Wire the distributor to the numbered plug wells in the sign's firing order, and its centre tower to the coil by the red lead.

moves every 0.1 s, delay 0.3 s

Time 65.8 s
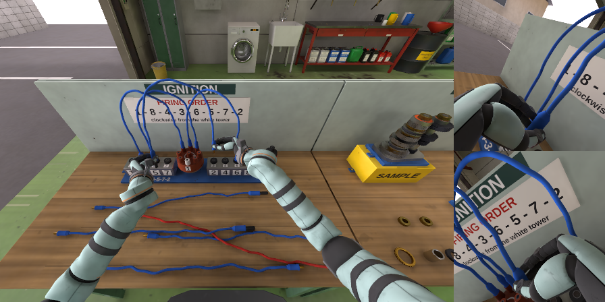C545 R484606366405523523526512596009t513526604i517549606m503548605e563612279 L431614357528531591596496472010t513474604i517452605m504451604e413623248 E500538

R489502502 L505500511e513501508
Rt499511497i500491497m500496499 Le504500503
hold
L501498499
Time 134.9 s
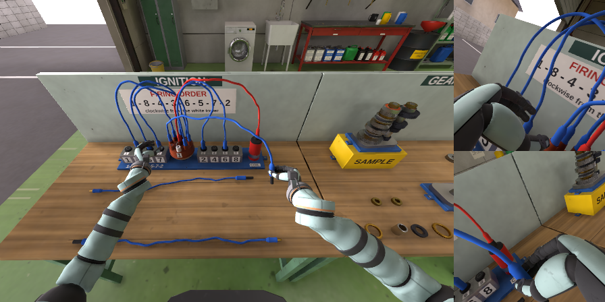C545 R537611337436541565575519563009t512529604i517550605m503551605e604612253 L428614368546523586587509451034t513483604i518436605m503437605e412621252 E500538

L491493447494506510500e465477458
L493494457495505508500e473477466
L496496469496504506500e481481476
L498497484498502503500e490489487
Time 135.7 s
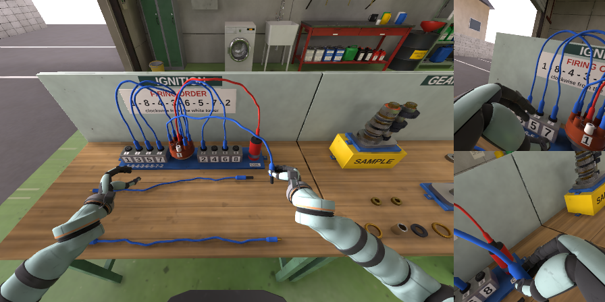C545 R537610338436541565575519563009t512529604i517550605m503551605e604612253 L422611333549545575576519438036t513485604i518436605m503437605e386608221 E500538

B502506500
B505517500
L497500500 B509529500
B512540501
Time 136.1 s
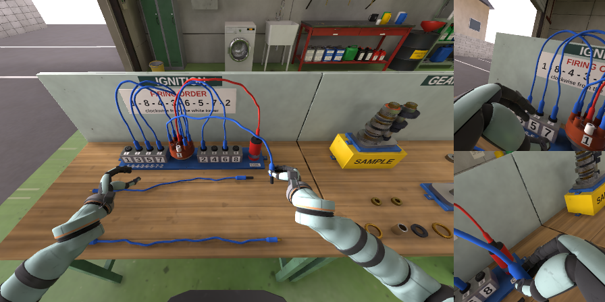C545 R537611337436541565575519563009t512529604i517550605m503551605e604612253 L422611333549545575576519438036t513485604i518436605m503437605e385608221 E500538

B514548501
B516554500
B518558500
B518559501
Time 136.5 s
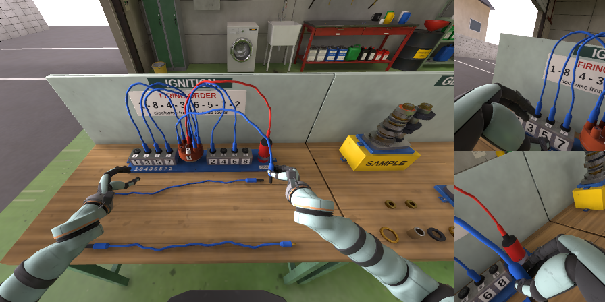C545 R536611338436541565575519563009t512529604i517550605m503551605e605612253 L421611333549545575576519438036t513485604i518436605m503437605e387607220 E500538

B517558501
B516554501
B514547501
B512538500
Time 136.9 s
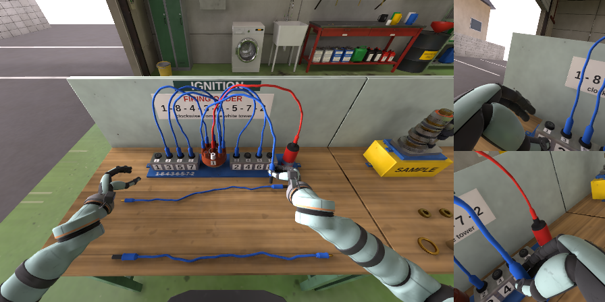C545 R537611337436541565576519563009t512529604i517550605m503551605e607612252 L422611333549545575576519438036t513485604i518436605m503437605e389608220 E500538

B509528500
B505517500
hold
hold
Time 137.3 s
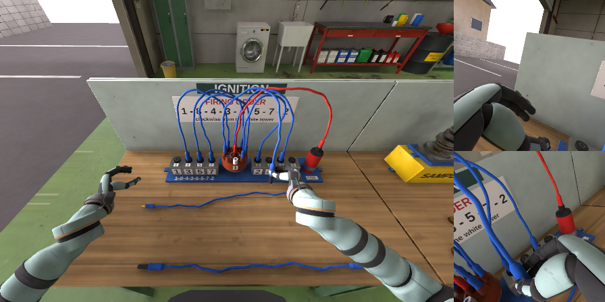C545 R538610337436541565576519563009t512529604i517550605m503551605e606611252 L423612332549545574576519438036t513485604i518436605m503437605e388608220 E500538

hold
hold
hold
hold
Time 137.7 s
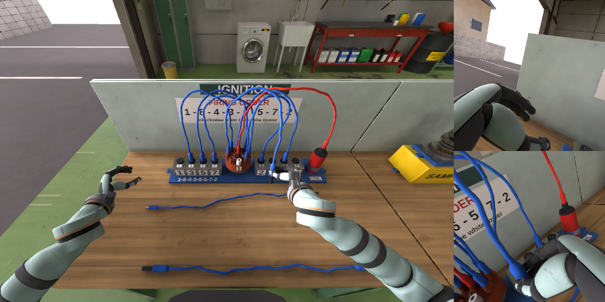C545 R538610337436541565576519563009t512529604i517550605m503551605e604611253 L423611332549545575576519438036t513485604i518436605m503437605e385608221 E500538

hold
hold
R507500506502504499500e491508497 L502497496498502503500
R513501514504510498500e480516495 L502498494496504507500
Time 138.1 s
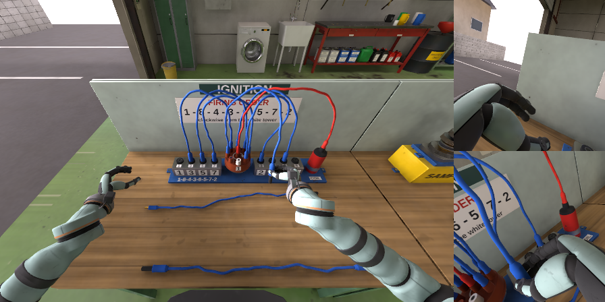C545 R537611337436541565576519563009t512529604i517550605m503551605e604612253 L422611333549545575576519438036t513485604i518436605m503437605e386608220 E500538

R518503522506515497500e469522494 L501500492493506512500
R523505528507518496500e459525494 L501503491490508515500
R523506533508519496500e454522499 L502507491488510517500
R520507537510518496500e453516506 L503510491488511519500
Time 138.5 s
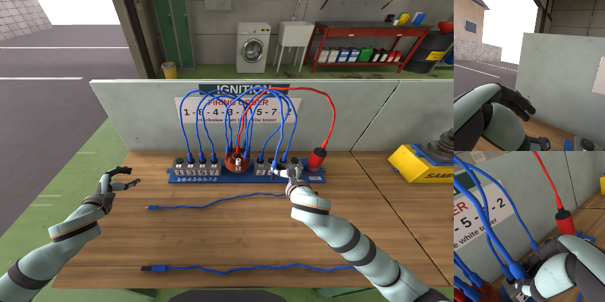C545 R541611343443539572582515556009t512529604i517550605m503551605e600615252 L422611331548552570572522434036t513485604i518436605m503437605e382605221 E500538

R510507538511513498500e459509512 L503512492488511519500
R499507535511507499500t502514495i500488495e466504515 L503514493488511518500
R494505528510503500500e474501514 L503514493488510518500
R494503520507501500500e485498512 L502512494489509517500
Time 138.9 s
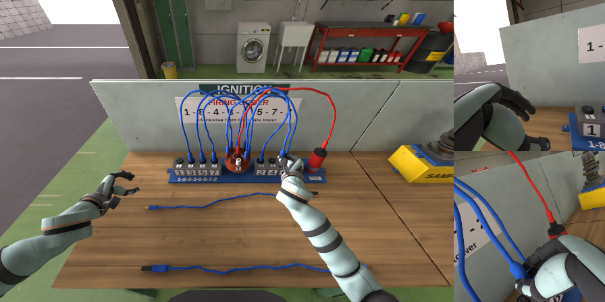C545 R551614359466531589594504534009t512529604i517550605m503551605e582624252 L423616327540575552554526420036t513485604i518436605m503437605e373590226 E500538

R497501510504500500500e494497508 L502509495492507513500
Re498499503 L503506496494505508500
R501498499 L502502497497503504500
hold
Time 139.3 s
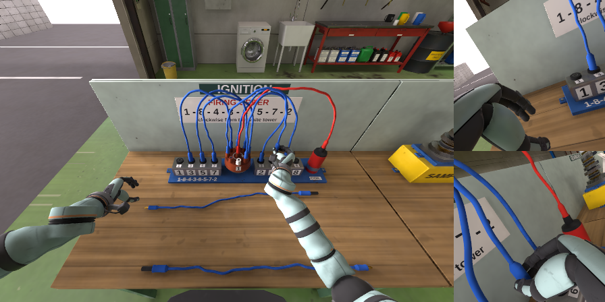C545 R549617370470520593595500530009t512528604i517550605m503551605e571624257 L424624324524591533535523409036t513485604i518436605m503437605e369581234 E500538

hold
hold
hold
hold
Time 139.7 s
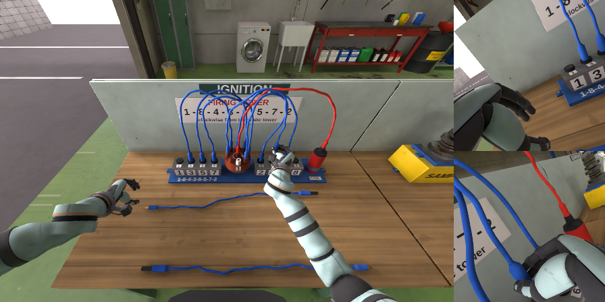C545 R548616371470520593595500530012t512527604i517551605m503552605e570624258 L424625323520594529531522407036t513485604i518436605m503437605e369579237 E500538

R502498499 L502498499
hold
Ri500488496
R501499499
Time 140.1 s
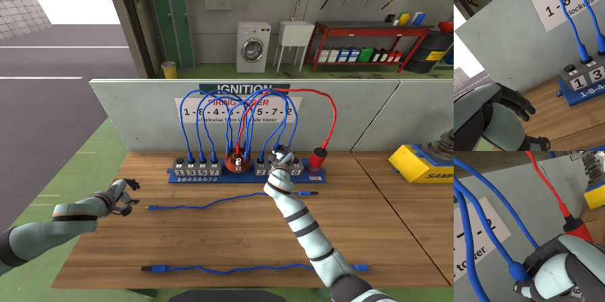C545 R549616371470520593595500530013t512526605i517551605m503552605e570624258 L424625323520594529531522407036t513485604i518436605m503437605e369579237 E500538

hold
R501499499
R501502499499500501500
R500505499
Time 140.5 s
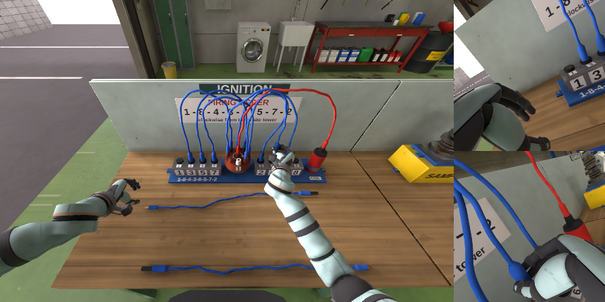C545 R549617371470520593595500531013t512526605i518551605m503552605e570624258 L424625323520594529531522407036t513485604i518436605m503437605e369579237 E500538

R500506500499500501500
R500506500499500501500
R501506499
R501507499
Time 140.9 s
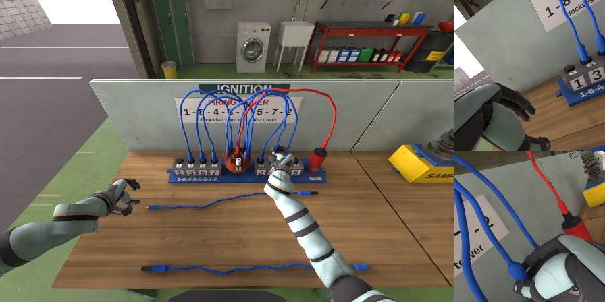C545 R549618371470520593595501531013t512526605i518551606m503553605e570624258 L424625323520594529531522407036t513485604i518436605m503437605e369579237 E500538

R500508499
R500509499
R501506499
hold
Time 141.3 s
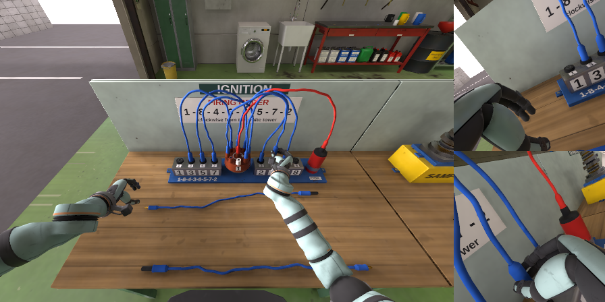C545 R549622371470521593595502531013t512526605i518551606m503553605e570625257 L424625323520594529531522407036t513485604i518436605m503437605e369579237 E500538

hold
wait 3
R500505499t505528487i498481491m500491496
R499511498t507541475i497471484m501486493
R499513498t507544471i498468481m501484492
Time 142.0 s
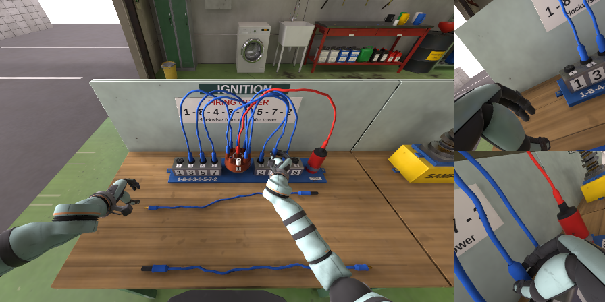C545 R549625371470521593595502531013t512526605i518551606m503553605e569625257 L424625323520594529531522407036t513485604i518436605m503437605e369579237 E500538

R499513499500500500500i500467480
R499515500i498468481
R500517500t505543471i497469482
R500518500 L501499501
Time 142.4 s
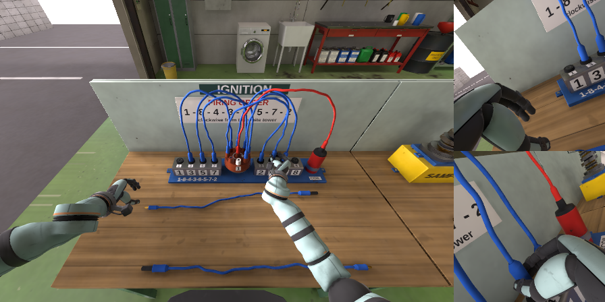C545 R548628371470520593595502530011t514528604i518551605m504552605e568625257 L424625323520594529531522407036t513485604i518436605m503437605e369580238 E500538

R499512500
R499509499e494501497
hold
R499505500
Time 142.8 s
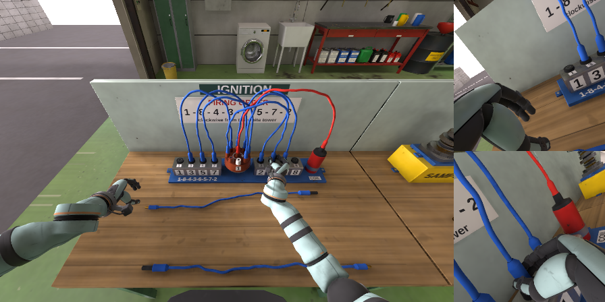C545 R548632371470520593595501530011t515528604i519552606m506553605e568625257 L424625323520594529531522407036t513485604i518436605m503437605e369580238 E500538

R500501500
R501498499
R501496499
hold
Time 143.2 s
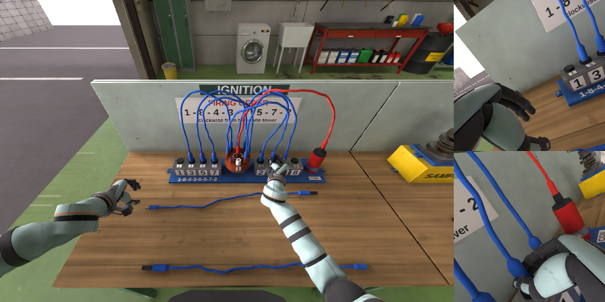C545 R548632372470520593595501530011t515529604i519552606m506553605e567626257 L424625323520594529531522407036t513485604i518436605m503437605e369580238 E500538

hold
hold
hold
Rt503525489i499482493m499491496 Lt500498500
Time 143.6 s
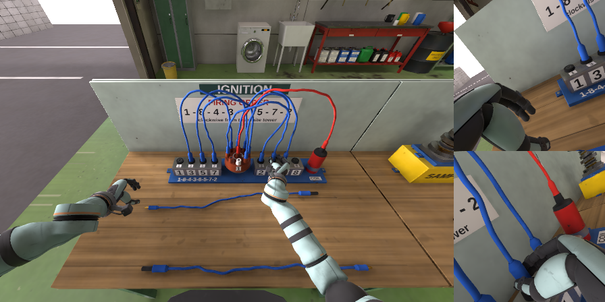C545 R548631371470521593595502530011t513529604i518552606m505553605e567626255 L424625323520594529531522407036t513485604i518436605m503437605e369580237 E500538

R501499499t501500500i500499500m500499500 Lt501491499i500504500m501503500
R501499498t500499500i500501500m500501500 Lt500499500i500501500m501502500
R501499496t500499500i499502500m501502500 Lt500494499i500504500m500502500
R503496489t500499499i500502499m501502499 L501499499499500501500t500503500i500500501m500499500
R507493479t500498499i500502499m500502499 L502500500498501503500m500499500
R513491470499498498500t500491500i500507499m500508500e517506475 L504502500497503505500i500499500
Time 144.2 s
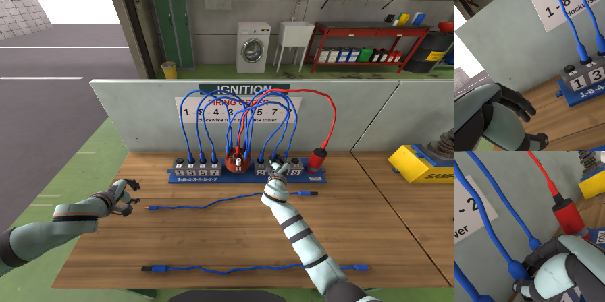C545 R548631370470521593595502530016t513526605i518554606m505555606e567626255 L424625323520594529531522407029t513481604i518438605m504439605e369580237 E500538

R517490467497496495500t500489500i500509500m499509500 L505504501496504506500
R519492473493492490500i500507500m499506500e527500476 L506505502495504507500
R521495481489489485500t499495500e534494485 L506506502495504509500
R519497487488488483500m499500500 L506506503495504509500
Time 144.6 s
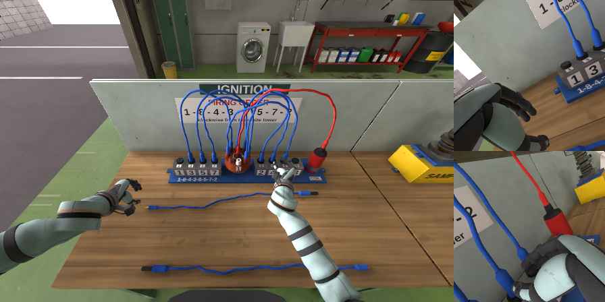C545 R552628360468523592595500532025t513522604i518559605m505560605e571628247 L425626323516596525527520406032t513482604i518439605m504438605e370580239 E500538

R517498490488487483500 L506505502495504508500
R515499492488487483500 L505504501495504506500
R513500493488487483500 L504503501496503505500
R512500494488487483500e539473510 L503502501497503505500
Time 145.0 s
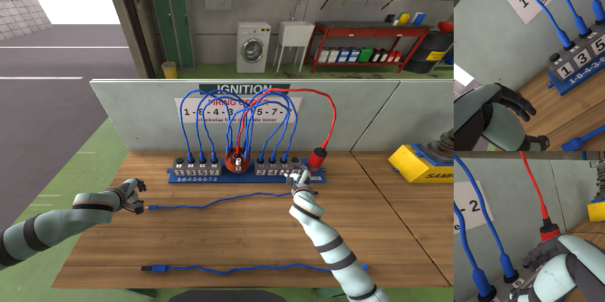C545 R561627352461548579584484551036t513515604i518564605m504564605e590623240 L427630324504599515518514403032t513483604i518438605m504438605e372583247 E500538

R511501494488487483500e536470513 L503502501497502505500
R511502495487488483500e531470513 L503502501498502504500
R510502495488488484500e526471515 L503502500498502504500
R508502495488487484500 L502502500498502504500
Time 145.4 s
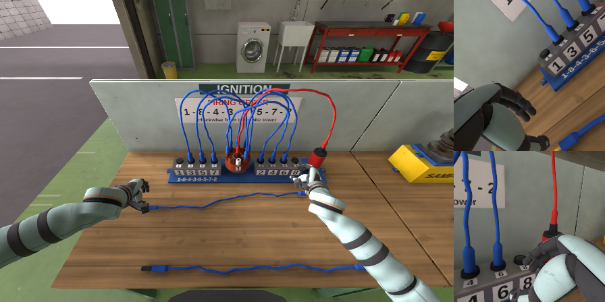C545 R566629349464571560567475570036t512515604i518564605m504564605e607612244 L428632325496599510513510401032t513483604i518438605m504438605e374584251 E500538

R508502495487487483500 L502502500498502503500
R508502495487487483500 L502502500497502503500
R508503496488487483500 L502502500497502504500
R507503496488487483500 L502501501498502504500
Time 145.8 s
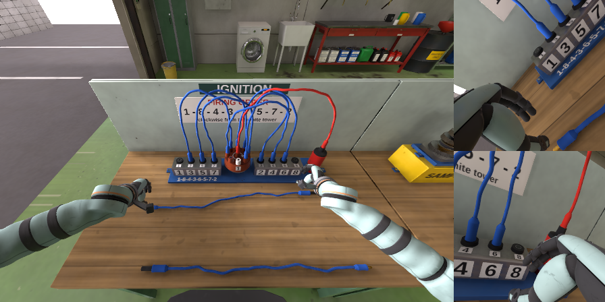C545 R570631346473587541548475584036t512515604i518564605m504563605e615603248 L429633325492599507509508401032t513483604i518438605m504438605e375585253 E500538

R507503495487488483500 L503502500498502503500
R507504495487488483500 L503502500498502503500
R507505495488487484500 L502503500498502504500
R506510495489488485500 L502509499498502504500
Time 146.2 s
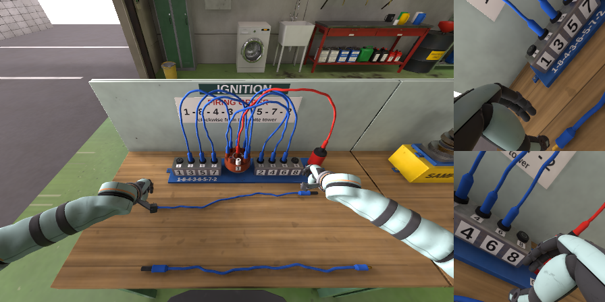C545 R574633344492598520524482596036t512515604i518564605m504563605e620592255 L430635326486599503506504400032t513483604i518438605m504438605e376586256 E500538

R505516496490490486500 L502514498498501503500
R503520497494494492500 L501518496
R501520498 L500519495
R500511498 L500512496
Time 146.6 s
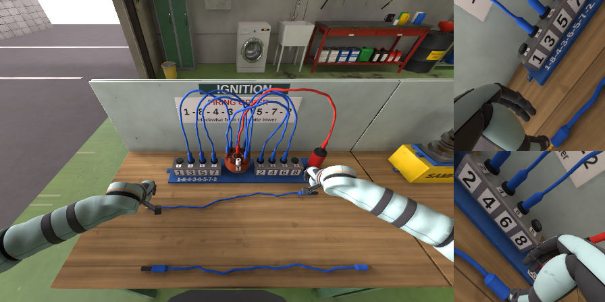C545 R578639341518598502501498600036t512515604i518564605m504563605e620586262 L431639326480598500503500400032t513483604i518438605m504438605e379589258 E500538

R499502499500500500500 L500503498
hold
R500499499
hold
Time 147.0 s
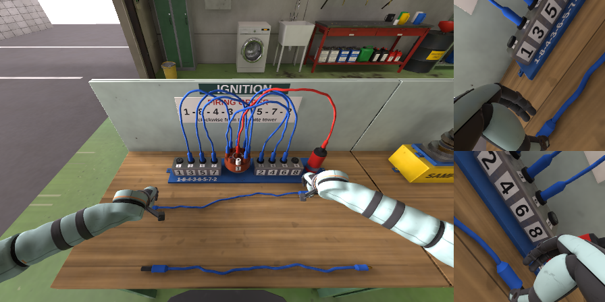C545 R578645341520598500499500600036t512515604i518564605m504563605e619589262 L431645324480598500503500400032t513483604i518438605m504438605e380592257 E500538

hold
hold
R499498499 L499499499
hold
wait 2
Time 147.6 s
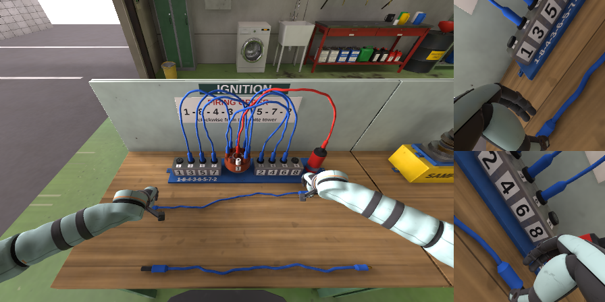C545 R578645341520598500499500600036t512515604i518564605m504563605e619589262 L431645325480598500503500400032t513483604i518438605m504438605e380592257 E500538

R499504500t500505500i499495500m500495500 L499504499t500496500i500504500m500505500
R498509501 L499509499
R499510500 L499510499i500504500m500505500
R499508500t500504500i500495500m500495500 L499509500t500497500i500504500m500505500
R500505500i500495500m500495500 L500506499i500504500m500505500
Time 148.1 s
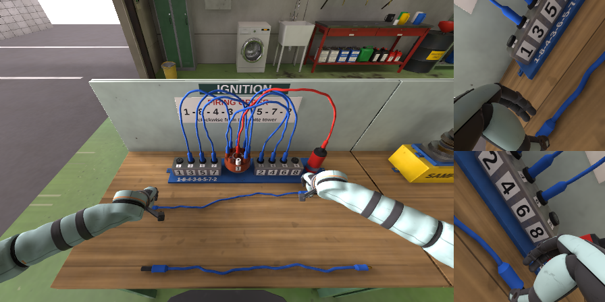C545 R578646341519598500499500600035t512515604i518563605m504563605e618589262 L430646325480598500503500400031t513482604i518439605m504438605e380592256 E500538

R500503499t500503500i500495500m500495500 L500504499t500497500i500504500m500505500
Rt500503500i500495500m500495500 Li500504500m500505500
Rt500503500i500495500m500495500 Lt499497500i500504500m500505500
R500499499t500503500i500495500m500495500 Lt499497500i500505500m500505500
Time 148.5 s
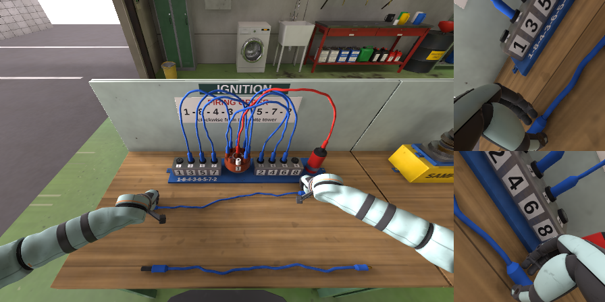C545 R578650342519598500499500600023t513521604i517557605m504556605e617592262 L430651324480598500503500400021t513478604i518444605m504445605e381594256 E500538

Rt500501500i500495500m500495500 Lt500497501i500505500m500505500
Rt500503499i500498499m500499499 Lt500501501i500506500m500500499
R500498499500501500500t501510497i500495497m500498498 L500499499i500506500m500500499
R500492498502503504500t502516495i500492496m500497497 L500492499501499496500i500507499
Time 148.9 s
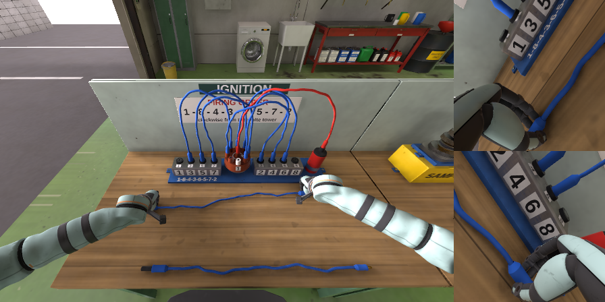C545 R578651341519598500499500600015t513523604i517551606m504551606e617592262 L430651325480598500503501400014t513476604i518448606m504451606e381594256 E500538

R501485498504505508500i500491497m500496498e508492494 L500483500502497491500t500493499i500503499m500502500e492488498
R502477497506508513500t501514496m500495498 L501473502503495486500t501486496i500505497m500504499
R502471497508510517500i499491497 L504466504504494482500t502483495i499506497
R503470496509512519500i499491497 L507464504505493480500t502486496m500504498
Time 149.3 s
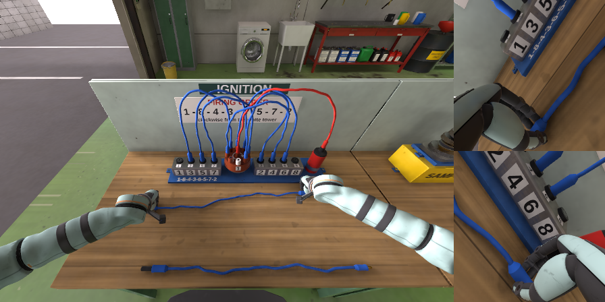C545 R578650341517599501501499600013t513525604i518550605m504550605e617592261 L430650325483599500504501400013t513477605i518452606m504451605e380594255 E500538

R504472496509512520500t501513496i499491497m500495499 L509466505505492478500t501487496i499509497m500505498
R504473496510512520500 L511467506505492478500
R503475496510513520500 L513469506505492478500t501486496i500511496m500506498
R503476496509513520500 L515471506506492478500i500510497
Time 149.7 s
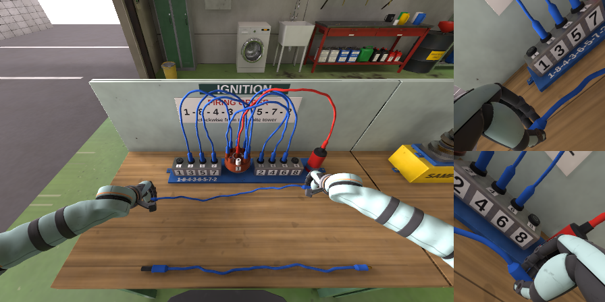C545 R578639341494599511518490598010t513526603i518549605m504549604e623587255 L433637327508599506514505401010t513474605i518451606m503451605e375587252 E500538

R503477496509512520500 L516473505506492478500t501485495i499511496
R503479496510512520500 L517474505505492479500t501483494m501506497
R503481497510513520500 L520476505505492479500t501482494i499512495
R503484497510513520500 L522479505506492478500
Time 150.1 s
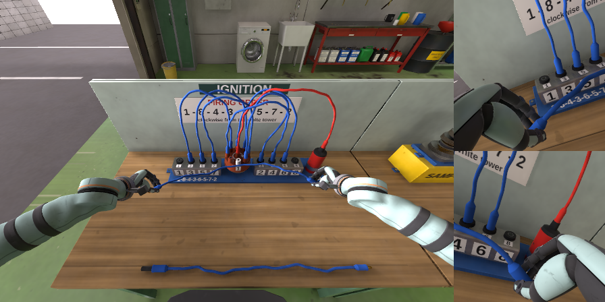C545 R579627340468590529540486590010t513526604i517549605m504549605e626587245 L440623330540590517528506404010t513474605i518452606m503452605e374586249 E500538

R502486497510513520500e487525480 L523482505506492478500e518528498
R503487497510513519500e483527482 L526484505505492478500
R503488498510512519500 L529485505505492478500
R503489501509512520500 L532486507506492478500
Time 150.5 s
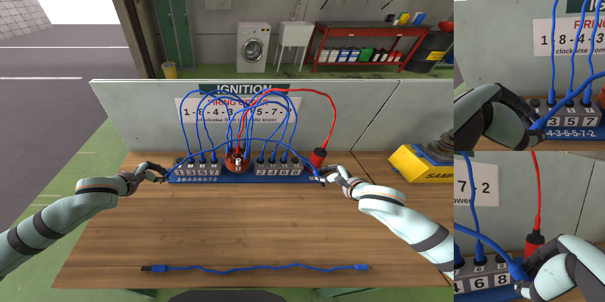C545 R579619339449571549561489579010t513526604i517549605m504549605e624594235 L449612334564571530541502409010t513474605i519452606m504452605e378595248 E500538

R503490506509512519500 L536488511506492479500
R502493518507510515500 L543491520504494484500
R502496531505506509500 L548496529503496490500e554519528
R501504539503503504500 L548505534
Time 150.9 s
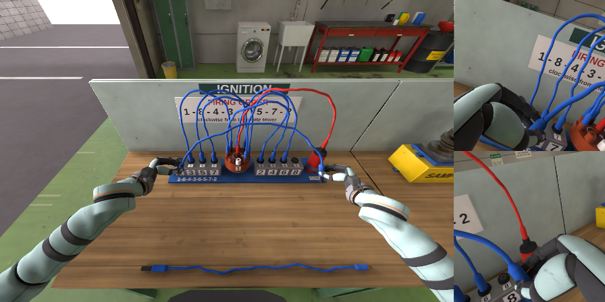C545 R581612340443546568576501565010t512526604i517548605m504549605e615606228 L462605337579543544551493414010t512474605i519452606m504451605e392610248 E500538

R499510540503501501500 L545512533503500499500
R491510537506500500500e481508531 L540511528506500500500
R483507533509500500500e473511528 L535509523509500501500t503482494m500508496
R481505526509500499500e470512523 L528507517509500501500
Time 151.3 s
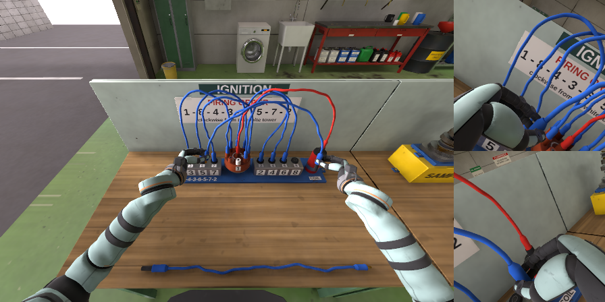C545 R581613355444531577582509557010t512526604i517548605m503549605e604615240 L485604352582527551555488417010t512474605i519452606m504451605e420621261 E500538

R484503519507500499500e474509517 L519504512507500500500
R490501510504500499500e485505510 L510502506504500500500
Re495501504 Lt502487496i498508497m500506498
hold
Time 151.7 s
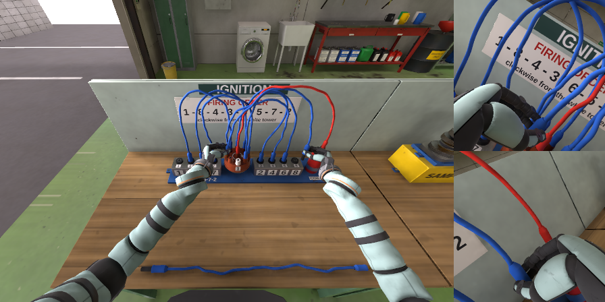C545 R576616368444522580582503557010t512526604i517548605m503549605e595619248 L499608361582522553555497417010t513474605i519452606m504452605e430621264 E500538

L499498499
hold
hold
L498499499
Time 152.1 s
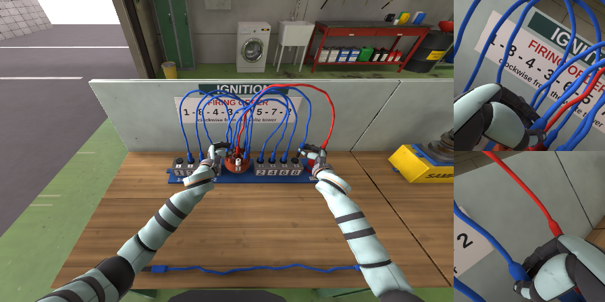C545 R574617371444520580582500557011t512526604i517549605m503549605e591620250 L502609363582520554555500416010t513474605i518452606m504452605e434621265 E500538

R498498499
R498498499 L498498499
hold
hold
